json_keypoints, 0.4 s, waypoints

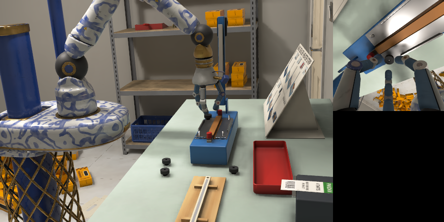R 519 80 982, 2 7 -100, -90 -44 -5, 35, tips 0 -26 147, 22 13 147, -22 13 147. Base. Camera 764 -1236 1367, -28 92 -28, 96 27 -7
{"arm": {"points": [516.3, 71.5, 1102.1, 543.5, 91.8, 983.8, 493.9, 67.7, 981.1], "thumb": [0.0, -25.7, 146.7], "index": [22.0, 12.8, 146.9], "middle": [-22.2, 12.7, 146.8]}, "base": [0.0, 0.0, 0.000]}

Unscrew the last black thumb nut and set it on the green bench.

{"arm": {"points": [513.7, 70.9, 1079.4, 541.2, 91.3, 961.1, 491.3, 66.9, 958.3], "thumb": [0.0, -26.8, 147.6], "index": [22.5, 12.4, 146.8], "middle": [-21.6, 12.5, 146.7]}, "base": [0.1, 0.6, 0.000]}
